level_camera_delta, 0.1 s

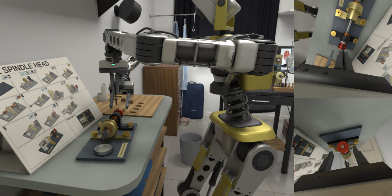R -130 276 911, -7 66 -75, 100 2 -8, 60. L -135 194 862, 0 100 0, -100 0 -1, 4. Base. Camera 1229, -1 26 97, 100 2 0

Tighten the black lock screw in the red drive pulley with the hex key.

R499513485 L500500500500500500496 B500500500
